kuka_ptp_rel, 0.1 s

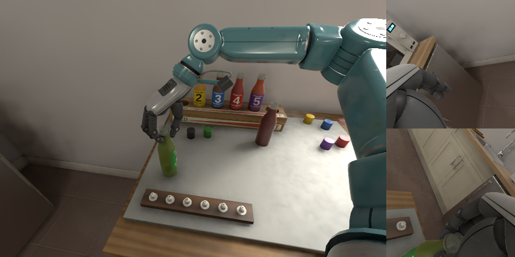R joints -48 124 68 105 132 -57 -45, 495 -181 169, 0 5 -100, 14 99 5, 18, tips 16 31 124, 24 63 125, 6 65 125. L joints 124 84 -57 118 96 -105 34, 403 398 323, 0 0 -100, -100 0 0, 96, tips 15 12 123, 21 -106 124, 4 -106 125. Torso joints 183. Base. Head -36 39. Camera 194 -50 447, 63 -45 -63, -58 -81 0

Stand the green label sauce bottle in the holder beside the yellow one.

R: PTP_REL {A1 2.00, A2 -0.29, A3 -1.33, A4 -1.28, A5 -1.82, A6 0.93, A7 4.95}
R: GRIP(2.8)
L: PTP_REL {A1 -0.02, A2 0.05, A3 -0.01, A4 -0.02, A5 0.00, A6 0.04, A7 -0.06}
